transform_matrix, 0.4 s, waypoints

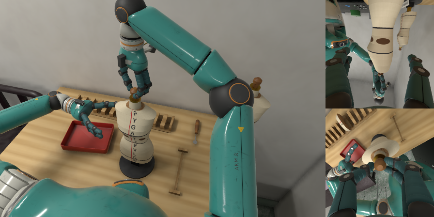R 387 96 402, 0 1 -100, -42 -91 -1, 20, tips 0 -20 145, 12 18 146, -12 17 146. L 381 195 245, -4 -100 0, 100 -4 1, 126, tips 0 75 145, 12 -74 147, -12 -74 147. Base. Camera -83 -126 834, 69 19 -70, 31 -95 5
right matrix: 0.909 -0.416 0.001 0.387 -0.416 -0.909 0.009 0.096 -0.003 -0.008 -1.000 0.402; gripper: 0.020; thumb: 0.000 -0.020 0.145; index: 0.012 0.018 0.146; middle: -0.012 0.017 0.146
left matrix: 0.008 0.999 -0.044 0.381 0.003 -0.044 -0.999 0.195 -1.000 0.008 -0.003 0.245; gripper: 0.126; thumb: 0.000 0.075 0.145; index: 0.012 -0.074 0.147; middle: -0.012 -0.074 0.147
base: 0.000 0.000 0.000

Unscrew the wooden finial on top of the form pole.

right matrix: 0.480 -0.877 0.005 0.388 -0.877 -0.480 0.007 0.097 -0.004 -0.008 -1.000 0.402; gripper: 0.027; thumb: 0.000 -0.024 0.145; index: 0.012 0.021 0.147; middle: -0.012 0.020 0.146
left matrix: 0.008 0.999 -0.044 0.380 0.002 -0.044 -0.999 0.195 -1.000 0.008 -0.003 0.245
